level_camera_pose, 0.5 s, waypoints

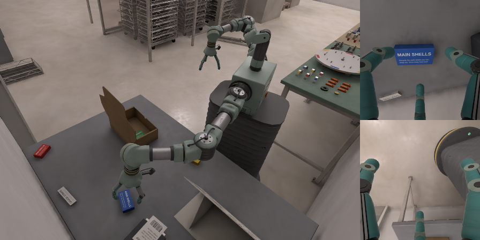R 250 798 1506, 0 100 0, 18 0 -98, 142, tips 0 -82 146, 71 41 147, -70 41 147. L -173 897 511, -13 99 -11, 80 4 -59, 96, tips 0 56 146, 49 -28 146, -49 -28 147. Base. Camera 976, 3 67 74, 100 -5 0
R562699626500600500518500402142t500500500i500500500m500500500 L457724378487599489580504441096t500500500i500500500m500500500 B500500500

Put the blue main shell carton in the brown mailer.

Rt500501501 L454739380486598489581505441096i501499500m500501500
